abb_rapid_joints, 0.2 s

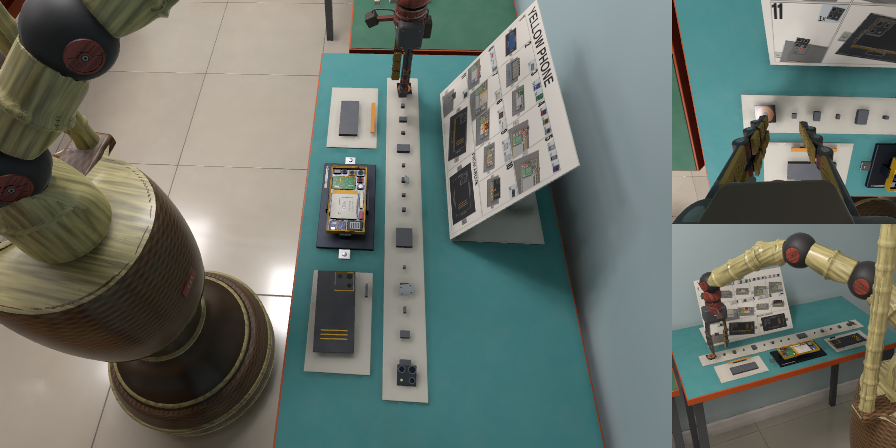R joints -45 53 11 57 -1 60 35, 580 554 69, 0 -1 -100, 19 -98 1, 49. Torso joints 180. Base. Camera 612 -294 835, -13 49 -86, 98 19 -3
MoveAbsJ [-45.4,53.0,10.9,56.6,-0.5,59.6,34.6], vmax, fine, tool0;
g_MoveTo 49.4;
Set_torso [179.8];
Set_base [0.0,0.0,0.0];

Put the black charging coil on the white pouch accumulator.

MoveAbsJ [-46.5,58.6,8.7,50.5,-0.3,61.6,35.5], vmax, fine, tool0;
